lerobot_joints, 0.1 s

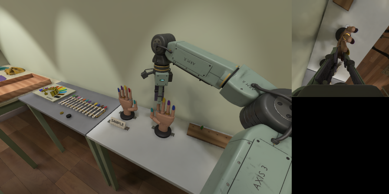R joints 28 116 -73 91 -63 104 -46, 669 193 1012, 0 0 -100, -90 -45 0, 14. Torso joints 568. Base. Camera 235 41 1319, 75 39 -54, 46 -89 0
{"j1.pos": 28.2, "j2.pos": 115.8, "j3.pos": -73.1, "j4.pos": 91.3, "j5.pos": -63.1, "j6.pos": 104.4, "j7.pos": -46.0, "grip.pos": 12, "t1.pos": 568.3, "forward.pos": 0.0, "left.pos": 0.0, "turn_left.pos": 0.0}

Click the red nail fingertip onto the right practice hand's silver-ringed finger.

{"j1.pos": 27.8, "j2.pos": 115.8, "j3.pos": -73.3, "j4.pos": 90.8, "j5.pos": -62.9, "j6.pos": 104.9, "j7.pos": -46.1, "grip.pos": 27, "t1.pos": 568.5, "forward.pos": 0.0, "left.pos": -0.2, "turn_left.pos": 0.0}
